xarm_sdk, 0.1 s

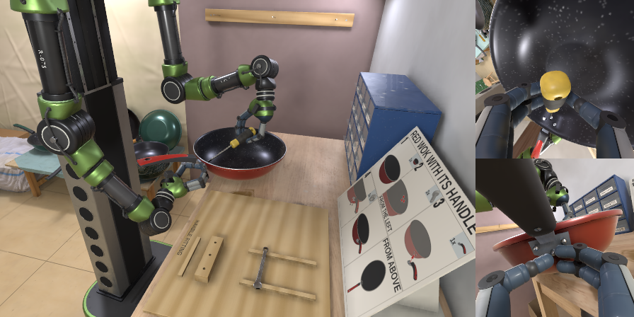R 293 23 928, 55 76 34, 84 -52 -19, 2, tips 0 -10 130, 12 9 131, -12 9 131. L 391 159 998, -45 -7 -89, 82 -43 -38, 25, tips 0 21 144, 12 -21 145, -12 -21 146. Base. Camera 679 -742 1439, -29 82 -49, 94 34 2
right.set_servo_cartesian([293.3, 23.1, 928.0, -28.9, -66.8, -94.7])
right.set_gripper_position(12)
right.move_thumb(0.0, -10.0, 129.6)
right.move_index(11.5, 8.9, 131.1)
right.move_middle(-11.5, 9.0, 131.1)
left.set_servo_cartesian([390.8, 159.3, 997.8, -157.0, 14.8, 68.2])
left.set_gripper_position(169)
left.move_thumb(0.0, 21.0, 144.1)
left.move_index(11.5, -21.3, 145.2)
left.move_middle(-11.5, -21.1, 146.0)
base.move(0.0, 0.0, 0.0)

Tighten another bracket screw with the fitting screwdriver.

right.set_servo_cartesian([293.5, 22.9, 928.0, -29.1, -66.8, -94.6])
right.set_gripper_position(0)
right.move_thumb(0.0, -7.1, 129.3)
right.move_index(11.5, 4.8, 130.6)
right.move_middle(-11.5, 5.5, 130.7)
left.set_servo_cartesian([390.8, 159.3, 998.0, -157.0, 14.9, 68.3])
left.set_gripper_position(68)
left.move_thumb(0.0, -5.5, 131.6)
left.move_index(11.5, 0.7, 137.0)
left.move_middle(-11.5, 2.2, 136.8)
base.move(-0.1, 0.0, 0.0)
